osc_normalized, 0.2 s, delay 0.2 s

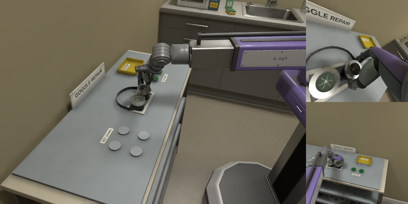R 713 -101 908, 1 2 -100, 42 -91 -2, 64, tips 15 8 122, 23 87 123, 7 87 123, -8 31 78, -18 32 70. Base. Camera 686 752 1467, -2 -80 -60, -100 -2 5

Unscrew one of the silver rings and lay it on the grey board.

[0.001, 0.004, 0.000, 0.003, 0.002, -0.606, -0.38, 0.000, 0.000, 0.000, 0.000, 0.000, 0.000, 0.000, 0.000, 0.000, 0.000, 0.000, 0.000, 0.000, 0.000, 0.000, 0.000, 0.000, 0.000]
